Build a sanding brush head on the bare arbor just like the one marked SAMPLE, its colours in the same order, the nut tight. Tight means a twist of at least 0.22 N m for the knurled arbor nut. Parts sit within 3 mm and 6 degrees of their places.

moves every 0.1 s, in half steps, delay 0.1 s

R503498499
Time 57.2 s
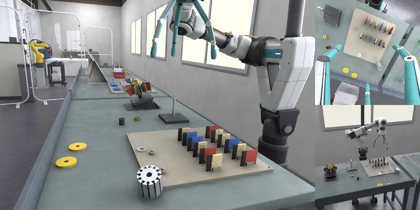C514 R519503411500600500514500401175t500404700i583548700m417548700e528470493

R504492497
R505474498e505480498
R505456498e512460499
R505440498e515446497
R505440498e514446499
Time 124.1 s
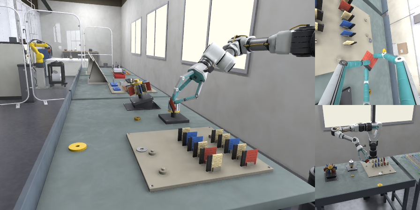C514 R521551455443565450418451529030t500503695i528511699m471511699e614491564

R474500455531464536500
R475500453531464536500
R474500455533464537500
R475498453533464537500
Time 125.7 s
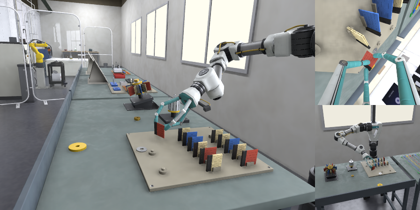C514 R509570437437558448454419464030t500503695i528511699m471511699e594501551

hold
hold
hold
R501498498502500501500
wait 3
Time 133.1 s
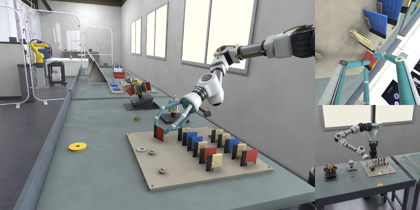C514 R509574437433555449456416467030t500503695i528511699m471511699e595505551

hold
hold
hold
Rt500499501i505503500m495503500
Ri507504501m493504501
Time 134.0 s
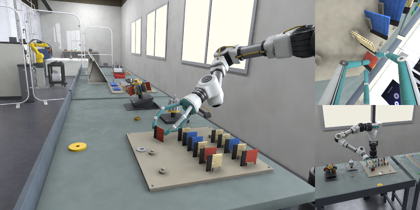C514 R509575437433554449457416467042t500503696i536516700m463516700e595506550

Ri504505500m497504500
hold
Rm500501500
Rm500501500
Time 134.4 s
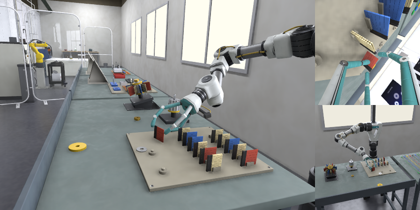C514 R509575437433554449457416467051t500503696i540523700m459522700e594506550

hold
hold
R512488507
R524478515
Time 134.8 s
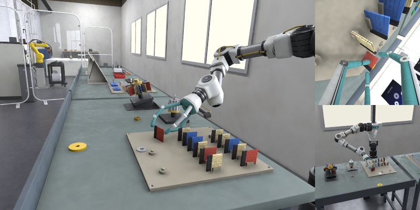C514 R509575437433554449457416467052t500503696i541523700m459523700e594506550

R530462519
R530450519
R520438513
R512436507
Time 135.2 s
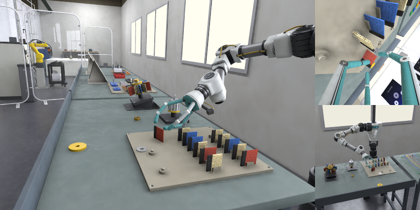C514 R512571439433554449457416467052t500503696i541523700m459523700e598504553

R507450500
R506468499
hold
hold
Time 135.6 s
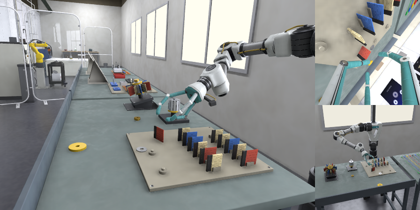C514 R514563440433554449457416467052t500503696i541523700m459523700e600500556

hold
hold
hold
R498494496519488507500t500490502i499500500m501500500
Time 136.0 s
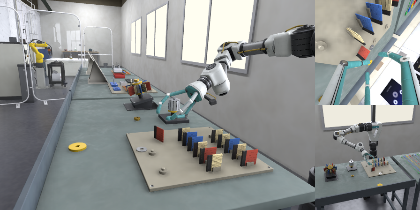C514 R514563440433554449457416467052t500503696i541523700m459523700e600500556

R495492492544472513500t500479503i494497499m506497500e476462490
R490488489570448520500i489494500m511494500
R490488486590430526500i489494500m511494500
R488486485601414528500i489494500m511494500
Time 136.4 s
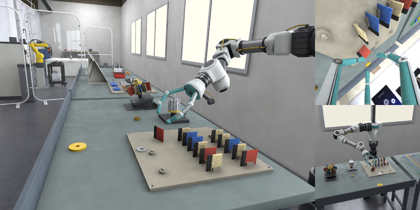C514 R513562440437561452469423444049t500483699i533519700m467519700e597496554

R489486484608400528500i489494500m511494500e430376439
R486484484609390526500i489494500m511494500
R485484486607380522500t500502500i498499499m502499499
R484484488600376518500t500506499i495497498m505497498
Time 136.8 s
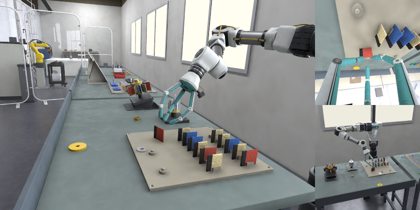C514 R511562437450577460519465408029t500482699i520512700m480512700e587480546

R485484486592372511500t500499500i496498500m504498500
R485484486581374506500t500501500i496497500m504497500e453386380
R486484484572378503500t500497501i502501501m498501501e458448410
R487486483563378497500i499500500m500499500e455516436
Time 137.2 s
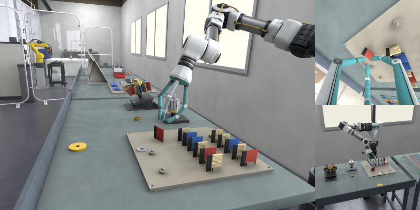C514 R509561436467590473575508434023t500484699i516509699m484509699e578458529

R489488484559374492500e453544444
R489490484555368487500t500499500i498499500m502499500
R488492481549360482500
R488496478543360477500
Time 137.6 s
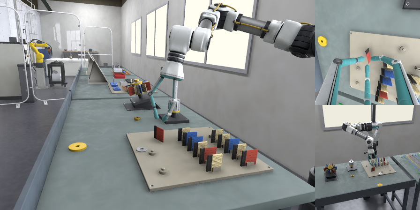C514 R508560435483598487599517498023t500482700i516509699m484509699e571460518

R491514480531382477500e459526411
R495530485521412482500e467532429
R498530492511448490500e480522457
Re489516479
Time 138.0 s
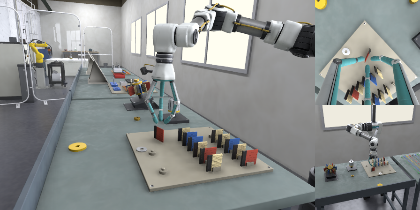C514 R507563433499600498583502556023t500482700i516509699m484509699e564463505

hold
R503502499
hold
hold
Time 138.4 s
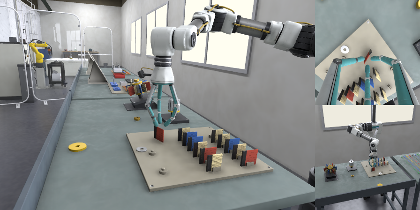C514 R507565433500600500578500562023t500482700i516509699m484509699e563465502

R504514498t500505500i496498500m504498500
R503530495
R503536495t500505500i496497500m504498500
R503528495500498500500t500505500i496497500m504498500
Rt500505500m504498500
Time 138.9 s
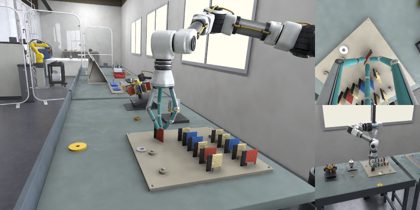C514 R507568433500600500578500562014t500487700i512507699m488507699e562467502

Rt500505500i496498500m504498500
Rt500505500i496498500m504498500
Rt500501500m504497500
Ri501500500m504497500
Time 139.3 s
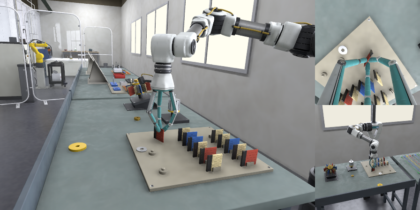C514 R507570433500600500578500563005t500492700i508505700m492505699e562468501

Rm504496500
Rt500506498i496497498m504497498
Rt500512496i487492495m511493495
R501490498t500518493i480488491m517489490
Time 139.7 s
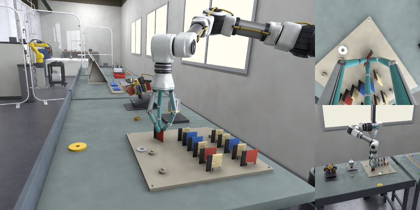C514 R507570433500600499578500563003t500492700i508505699m495504700e562468501

R501478498t500518493i481487491m519487490
R501450498m519487490e504478500
R503422499t500517493e508466503
R503386499502504501500m518487490e516446505
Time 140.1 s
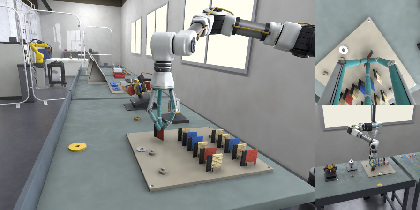C514 R507568433500600500578500563000t500494699i505504699m496504699e562467502

R507362504502512501500i481488491e521436508
R512366519500548500500e527436522
R520390536500588500500e532438532
R526426552501624498500e534450543
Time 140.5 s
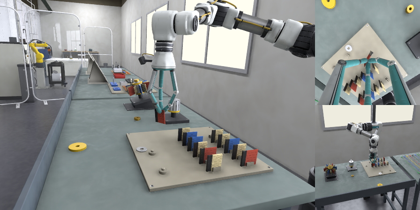C514 R507550434500600500582500557000t500494699i504504699m497504699e565458503

R528456560501644498500e534460547
R528476565501654498500e534466547
R530486564500656500500e536468548
R530490564500658500500e534482555
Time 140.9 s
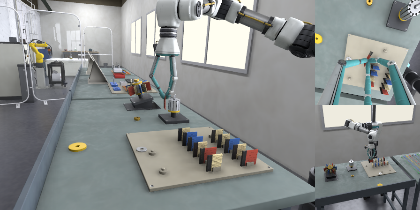C514 R511541442500600500600500492000t500494699i504504699m497504699e571450510

R530490564500658500500e533496561
R530492564501658498500e529512566
R529492566501658498500e529518566
R529490566501658498500e532514562
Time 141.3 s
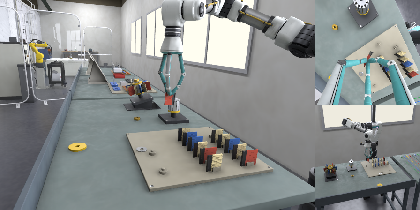C514 R515540452500600499562500421000t500494699i504504699m497504699e576448519

R530490564503660499500e534522566
R530490564503660499500e536518563
R530492564503660499500e535530565
R529490566500658500500
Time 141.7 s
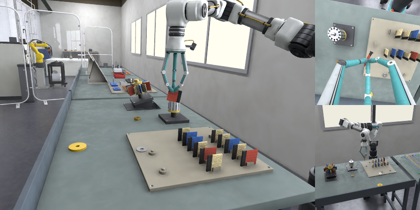C514 R519539463500600500483500401000t500494699i504504699m497504699e581450529

R530490564500658500500
R530490564500658500500e542530562
R530490564503660499500
R530490564503660499500
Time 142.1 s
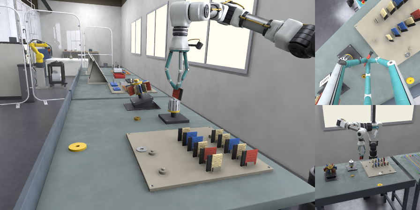C514 R524538473500600500416500446000t500494699i504504699m497504699e588453538

R529490566503660499500e545534557
R530490564502658501500
R529490566502658501500
R530490564502658501500
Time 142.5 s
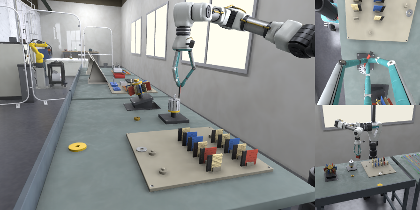C514 R528536483500600500404500527000t500494699i504504699m497504699e594458547

R530490564500658500500
R530490564500658500500
R530494561502652501500
R525512554502632501500
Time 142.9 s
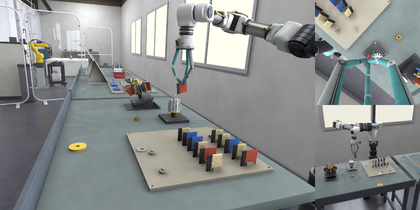C514 R532535493500600500455500589000t500494699i504504699m497504699e601463554

R519532541502602501500
R513552525501566498500
R507560511
R505546503
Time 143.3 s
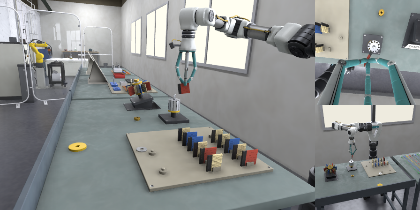C514 R535539501500600500514500599000t500494699i504504699m497504699e606468558

R504526498
hold
R504502498501500503500
hold
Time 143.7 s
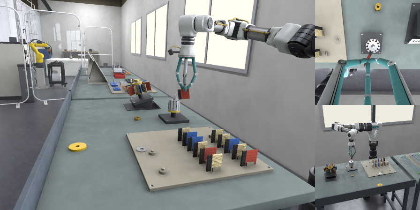C514 R535545501501600500521500598000t500494699i504504699m497504699e606470559

hold
hold
R505498496500500504500
R508498495499500509500
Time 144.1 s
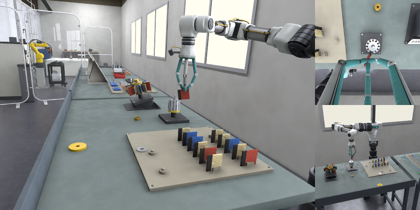C514 R535545501500600500521500598000t500494699i504504699m497504699e607471559

R510498495499500513500
R512498496498500515500e529534521
R512498496499500513500
R511500497499500513500
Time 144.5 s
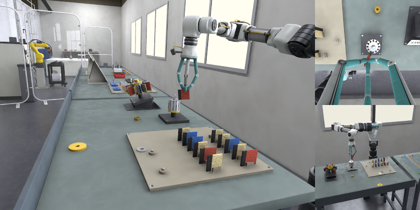C514 R536545501495600500521501598000t500494699i504504699m497504699e609473561

R508502498
R506506499
R504508498
R502510497
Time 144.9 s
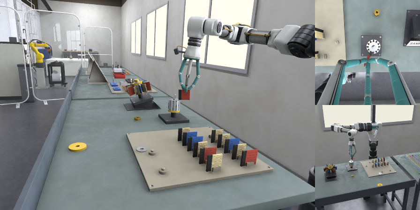C514 R537546501489599499521503598000t500494699i504504699m497504699e612476563

hold
hold
hold
hold
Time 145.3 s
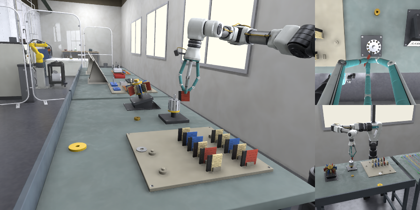C514 R536547501489599499521503598000t500494699i504504699m497504699e612477563

R506514499500500504500
R508530498499498509500
R510546499
R509550501500498507500
R506548499
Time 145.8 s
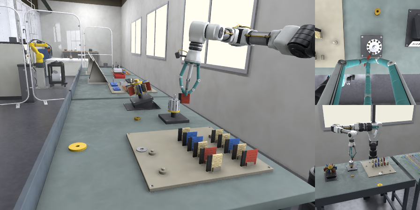C514 R537551501486599499520504598000t500494699i504504699m497504699e614479564

R504540498
R504526498
hold
hold
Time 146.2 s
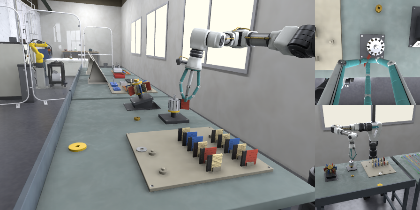C514 R537558501485599499519504598000t500494699i504504699m497504699e615481565

hold
R503498499
hold
Rt500513495i486491493m514491493
R501498498t500504498i495497498m505497498
Rt500499500i501500500m499500500
Rt500499500i501500500m499500500
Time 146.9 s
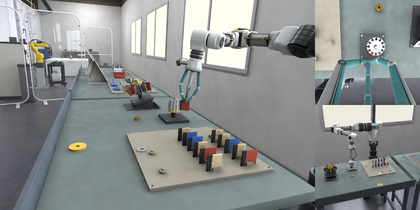C514 R537559501484599499519504598000t500494699i504504699m496504699e615481565

Rt500499500i501501500m499501500
Rt500498500i502501500m498501500
R504494498t500495500i505502500m495502500
R504468498t500491500i508504500m491504500
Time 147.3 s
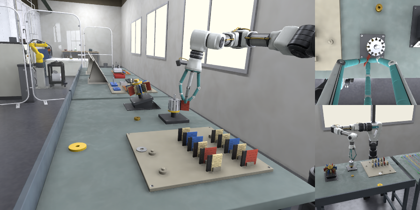C514 R537559501484599499519504598005t500490700i507506699m494506699e615481565

R501440491501498498500i507503500m492503500
R496428457502490494500
R490434415504482490500
R484462372505472489500
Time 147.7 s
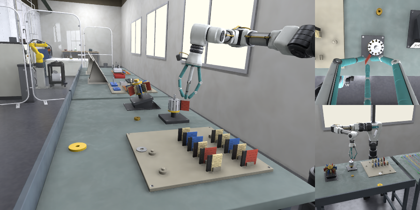C514 R537552498486599499517504598022t500482700i515509699m485509699e614480564

R482488342505466489500e376424408
R481508327505462489500
R481518320504460490500
R481522320502460489500
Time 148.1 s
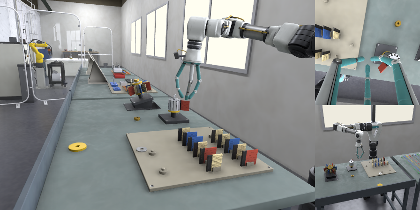C514 R534550476492600500500500600022t500482700i515509699m485509699e596468551

R483526321502460489500e387470360
R482536326499462490500e399486361
R485548339499464490500e412502366
R490562380499474494500e435520400
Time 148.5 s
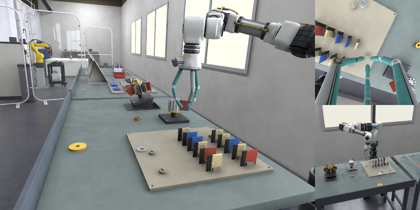C514 R531554449498600501479499598022t500482700i515509699m485509699e577462530

R495568426499484497500
R499552464
R501530487
hold
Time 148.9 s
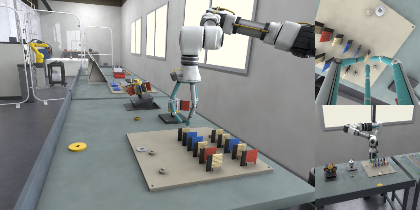C514 R530564436500600501470500595022t500482700i515509699m485509699e568465516

hold
hold
hold
R507514500500498500500t500505500i497498500m504497500
R512530500
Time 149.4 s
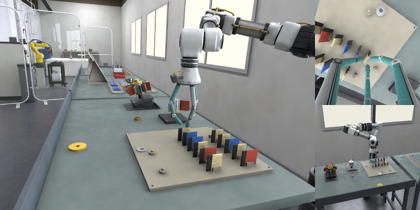C514 R530565436500600500470500595022t500482700i515509699m485509699e568466516

R512534500t500505500i497498500m504498500
R507526500t500505500i497498500m504498500
R504514498t500505500i497498500m504498500
Rt500505500i497498500m504498500
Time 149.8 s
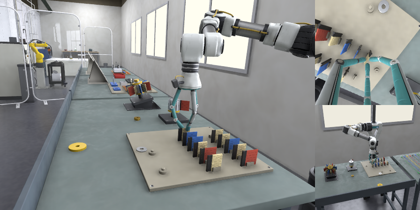C514 R531569436500600500469500595011t500489700i511507699m490506699e567468516

Rt500500499i497498500m499500500
R503500499t500500499i496497500m499500500
hold
R503498499t500500501i496497500
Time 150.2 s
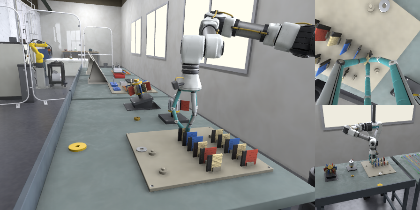C514 R531570436500600500469500595008t500490699i508506700m491506700e567469516

Ri496497500
R503496499t500506498i494495497m507495497
R503488499t500513494i488492493m515491493
R501476498t500518492i483488490m519488491
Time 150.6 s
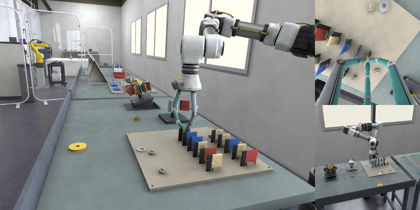C514 R531570436500600500469500595005t500489700i505504700m492505699e567469516

R501452498m516489492
R501424498e514464511
R502388501t500515494i484487492m515489493e520448513
R505362510e528440520
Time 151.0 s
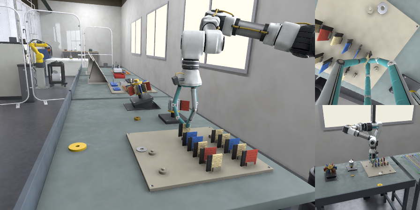C514 R531565437500600500469500595001t500491698i504504698m495504698e568466517

R507364545500498500500e541450547
R508384588e557466578
R509420631e570492606
R511448656e583514623
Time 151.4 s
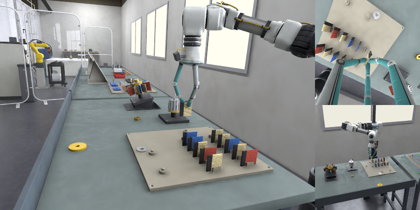C514 R531545442500600500469500595001t500491698i504504698m495504698e574458522

R511468670i485486492m514488493e587530621
R512476673e592540617
R512478673e595542607
R512478673
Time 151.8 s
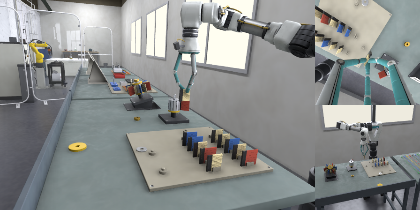C514 R532539467500600499468501595001t500491699i504503698m495503698e587460541

R513480671
R511484666
R511504640
R508526607
